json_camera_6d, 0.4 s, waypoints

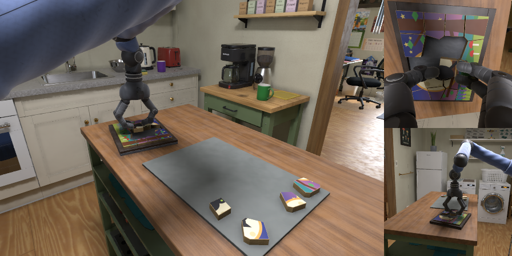R -217 -9 917, -3 92 38, -90 14 -41, 33, tips 0 -29 159, 15 26 160, -15 26 160. Base. Camera 403, 0 -92 -39
{"arm": {"position": [-0.217, -0.009, 0.917], "rotation": [0.433, 0.360, -0.826, -0.901, 0.140, -0.411], "gripper": 0.033, "thumb": [0.000, -0.029, 0.159], "index": [0.015, 0.026, 0.160], "middle": [-0.015, 0.026, 0.160]}, "base": [0.000, 0.000, 0.000]}

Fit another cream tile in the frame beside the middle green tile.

{"arm": {"position": [-0.220, -0.006, 0.923], "rotation": [0.425, 0.365, -0.828, -0.905, 0.143, -0.401], "gripper": 0.029, "thumb": [0.000, -0.027, 0.158], "index": [0.015, 0.024, 0.159], "middle": [-0.015, 0.024, 0.159]}, "base": [0.000, 0.000, 0.000]}
